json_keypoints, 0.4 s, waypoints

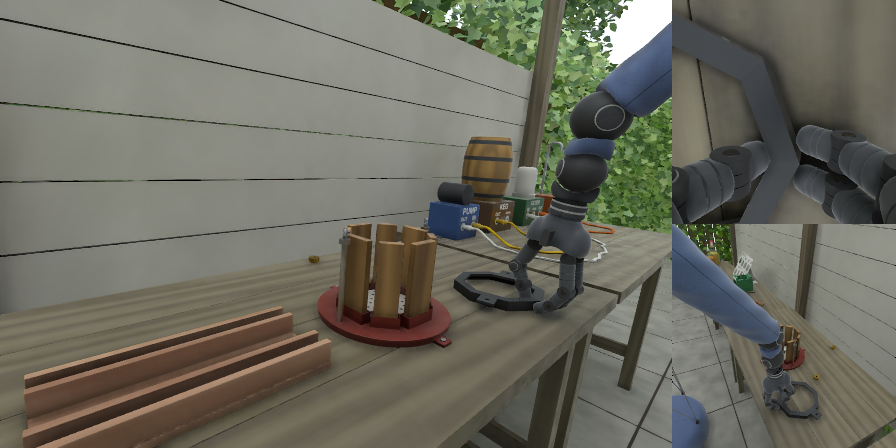R 198 -818 24, 11 -9 -99, -74 66 -14, 16, tips 0 -21 177, 15 18 178, -15 18 178. Base. Camera 409 -43 297, 27 -94 -20, -96 -29 6
{"arm": {"points": [185.0, -807.4, 142.6, 211.2, -830.3, 26.3, 184.4, -806.5, 21.2], "thumb": [0.0, -20.8, 176.8], "index": [15.2, 18.1, 177.7], "middle": [-15.2, 17.7, 177.9]}, "base": [0.0, 0.0, 0.000]}

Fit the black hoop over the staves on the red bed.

{"arm": {"points": [185.6, -807.9, 139.6, 206.0, -825.7, 22.3, 191.1, -812.5, 19.4], "thumb": [0.0, -5.0, 170.4], "index": [15.2, 7.6, 174.1], "middle": [-15.2, 7.0, 174.2]}, "base": [0.1, 0.0, 0.000]}
